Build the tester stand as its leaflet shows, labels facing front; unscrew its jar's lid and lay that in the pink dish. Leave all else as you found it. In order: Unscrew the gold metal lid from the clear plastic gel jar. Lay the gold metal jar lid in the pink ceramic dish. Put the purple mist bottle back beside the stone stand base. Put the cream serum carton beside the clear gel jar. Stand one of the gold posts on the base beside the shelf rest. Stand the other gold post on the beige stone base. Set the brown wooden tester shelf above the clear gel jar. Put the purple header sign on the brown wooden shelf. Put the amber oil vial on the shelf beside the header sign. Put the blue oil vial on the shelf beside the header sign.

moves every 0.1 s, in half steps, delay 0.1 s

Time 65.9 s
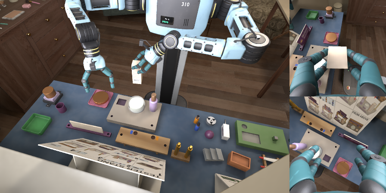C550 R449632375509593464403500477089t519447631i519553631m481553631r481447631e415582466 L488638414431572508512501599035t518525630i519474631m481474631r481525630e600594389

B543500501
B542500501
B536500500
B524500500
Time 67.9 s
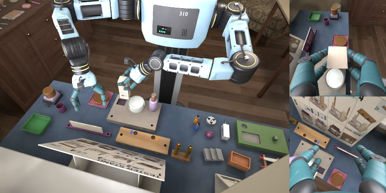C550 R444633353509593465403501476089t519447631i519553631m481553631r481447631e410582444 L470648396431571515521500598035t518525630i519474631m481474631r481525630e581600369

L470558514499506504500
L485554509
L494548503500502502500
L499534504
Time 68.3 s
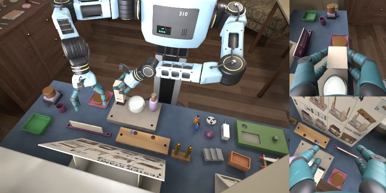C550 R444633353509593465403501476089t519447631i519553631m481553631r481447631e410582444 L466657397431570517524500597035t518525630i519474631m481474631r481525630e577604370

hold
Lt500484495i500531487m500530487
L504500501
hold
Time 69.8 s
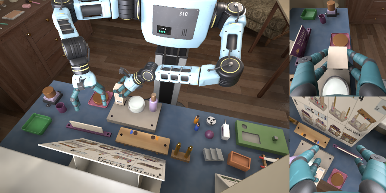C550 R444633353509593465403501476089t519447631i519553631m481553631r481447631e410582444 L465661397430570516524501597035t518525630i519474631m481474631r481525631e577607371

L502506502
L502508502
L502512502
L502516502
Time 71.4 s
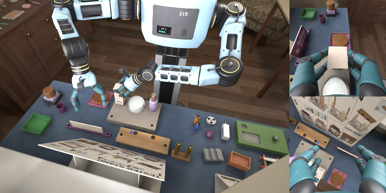C550 R444633353509593465403501476089t519447631i519553631m481553631r481447631e410582444 L465661397431571517525501597035t518526630i519474630m481474631r481525631e576606371

L503498504500502498500
hold
hold
hold
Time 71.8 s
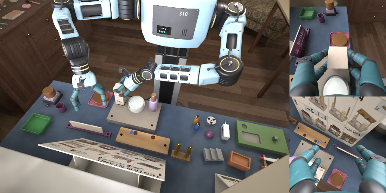C550 R444633353509593465403501476089t519447631i519553631m481553631r481447631e410582444 L465661397432572517526501597035t518526630i519474630m481474631r481525631e576606371

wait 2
L502500502
L502504500
L502506500
L502506500
L504508501
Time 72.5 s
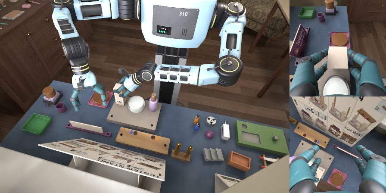C550 R444633353509593465403501476089t519447631i519553631m481553631r481447631e410582444 L465662397432572517526501597035t518526630i519474630m481474631r481525631e576606371

L504510501
L504512501
L502512502
L502512502
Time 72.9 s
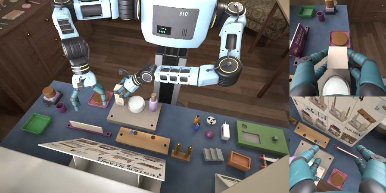C550 R444633353509593465403501476089t519447631i519553631m481553631r481447631e410582444 L465663397432572517526501597035t518526630i519474630m481474631r481525631e576607371

L502510502
hold
hold
hold
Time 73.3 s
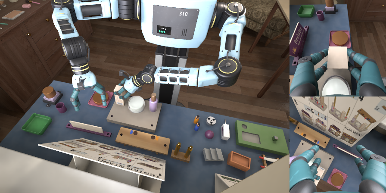C550 R444633353509593465403501476089t519447631i519553631m481553631r481447631e410582444 L465665397432572517526501597035t518525630i519474630m481474631r481525631e576608372

Rt500511500i500488500m500489500r500511500 Lt500492498i500516495m500516495r500486496
Rt500512500 Lt500501500i500500501m500501500r500501500
Rt500511500i500489500m500489500r500511500 Lt500502500i500498500m500498500r500502500
Rt500511500i500489500m500489500r500511500 L506496501t500503500i500496500m500496500r500504500
Rt500503500i500495500m500496500r500504500 L518486497t500510500i500490500m500490500r500510500
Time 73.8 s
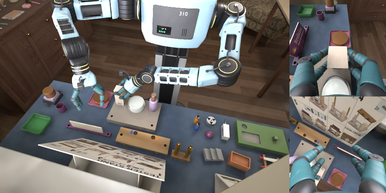C550 R444633353509593465403501476066t519459631i519542631m481542631r481458631e410582444 L465665397432572517526501597040t518528630i519472631m481472631r481528631e576608372

Rt500513498i500479497m500480497r500520497 L533472492t500511500i500489500m500488500r500511500
Rt500503500i500496500m500495500r500505500 L552458484500498500500t500508500i500492500m500492500r500508500
R506498501t500512498i500484497m500484497r500516497 L567446479t500503500
R518504497498496500500t500497501i500505501m500504501r500496501 L576442469500494500500i500499500r500501500
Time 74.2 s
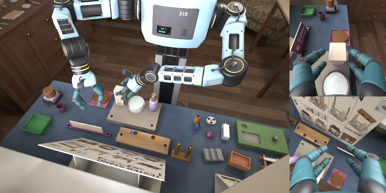C550 R444633353509593465403501476044t519469631i519529631m481530631r481470631e410582444 L470661395432572517525501597060t518538631i519462631m481462631r481538631e580606370

R535512491496490499500 L582440462500490500500
R564522484492482500500i500508501 L590438448502484498500
R589532475489474498500t500498500 L596434437502480498500
R608540469487468496500r500498500 L602432428501476496500
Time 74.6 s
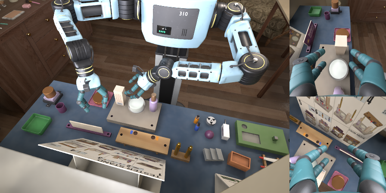C550 R450635352512592463404500471049t519467631i519532631m481532631r481468631e411583442 L483652389432572513519501598060t518538631i519462631m481462631r481538631e593600368

R618544468487464494500 L606432423499472496500
R624546466484462493500 L607434419499470496500e614452521
R624546466484462493500 L609438418501470496500e611450530
R624548466484462491500 L610446414502468498500
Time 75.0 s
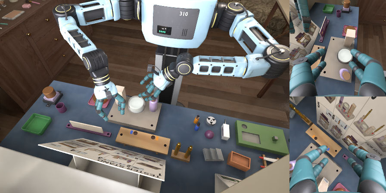C550 R468642346521589460412500453050t519466631i519533631m481533631r481466631e414585434 L500641377432573503505501600060t518538631i519462631m481462631r481538631e611594370

R624548466486462490500e540528431 L612456412502468498500
R626548466486462490500e546530430 L613476409499468496500
R624548464486464490500e552532429 L615496409499468496500
R624548464486464488500e556538432 L614520411501466496500
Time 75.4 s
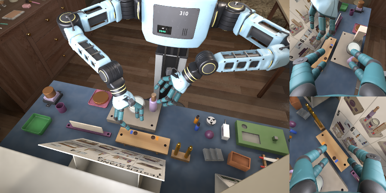C550 R487650341534585460423500436051t519466631i519533631m481533631r481466631e420590423 L517635363433574491488500599060t518538631i519462631m481462631r481538631e628588377

R622548465488464488500e563542433 L612538414501466496500
R620546465488464488500e567542436 L606556417501468496500
R616544466488464488500 L603568420501470496500
R596536472490470490500 L601576420501470496500
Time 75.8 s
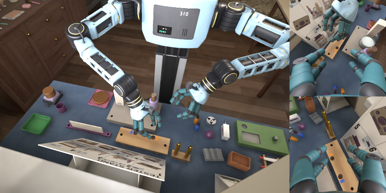C550 R507657336546581463437501423051t519466631i519533631m481533631r481466631e429595413 L535641350437575481471500596060t518538631i519462631m481462631r481538631e640588386

R574528480492478491500 L599578422499470496500
R545516489495486495500 L598578425499470496500
L593574430499472496500
L578562440500476498500
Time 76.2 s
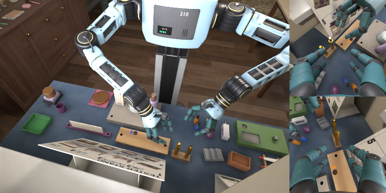C550 R519661333554577466447500415051t519466631i519533631m481533631r481466631e438601407 L551654338441576472456500590060t518538631i519462631m481462631r481538631e645591393

L562548452500482498500
L539530470500488498500
hold
hold
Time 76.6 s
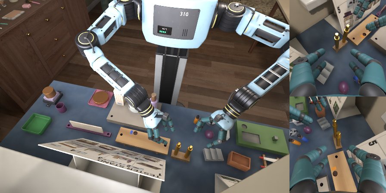C550 R519662333554577466447500415051t519466631i519533631m481533631r481466631e439601407 L561661330445577467448500585060t518538631i519462631m481462631r481538631e646593395

hold
hold
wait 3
R496500503 L494498503
hold
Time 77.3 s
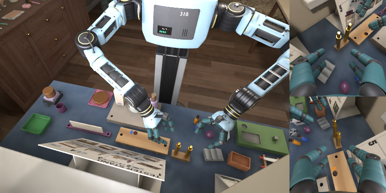C550 R519662333554577466447500415051t519466631i519533631m481533631r481466631e439601407 L561662330446577466447500585060t518538631i519462631m481462631r481538631e646593395

hold
R496498503
hold
hold
hold
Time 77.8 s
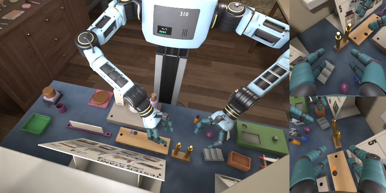C550 R519662333554577466447500415051t519466631i519533631m481533631r481466631e439601407 L561662330446577466447500585060t518538631i519462631m481462631r481538631e646593395

R511510496t500505500i500495500m500495500r500505500
R524522487
R537534479t500505500i500495500m500495500r500505500
R542538476498502498500t500505500i500495500m500494500r500505500
R540536476t500505500i500495500m500494500r500506500
